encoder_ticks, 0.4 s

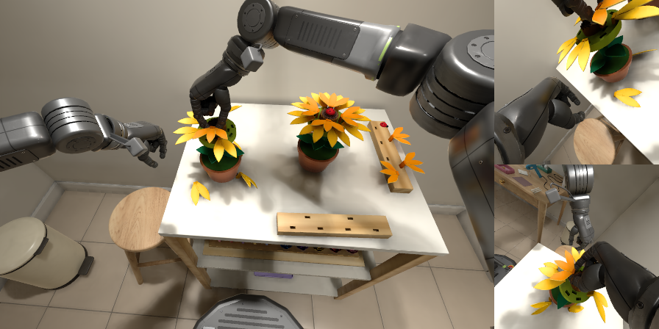R joints 101 5 -96 65 130 -64 -39, 470 117 1003, -18 -1 -98, -6 100 0, 2, tips 15 35 124, 16 59 125, 6 44 72, -10 40 64, -21 39 58. L joints 87 72 -94 122 60 -52 40, 445 266 903, 0 0 -100, -94 33 0, 7, tips 15 -31 124, 15 -62 125, 7 -44 74, -10 -40 66, -22 -39 59. Torso joints 276. Base. Head 5 49. Camera 96 9 1359, 61 5 -79, 8 -100 0
3199,2109,951,2784,3533,1315,1606,2,15,35,124,16,59,125,6,44,72,-10,40,64,-21,39,58,3038,2872,977,3435,2732,1457,2505,7,15,-31,124,15,-62,125,7,-44,74,-10,-40,66,-22,-39,59,276,0,0,2048,2101,2609

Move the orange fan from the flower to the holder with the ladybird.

3209,2108,959,2780,3536,1303,1611,0,16,36,124,17,56,125,6,44,72,-10,40,64,-21,39,58,3037,2872,976,3434,2732,1458,2506,7,15,-32,124,15,-62,125,7,-44,74,-10,-40,66,-21,-39,59,276,0,0,2048,2101,2609
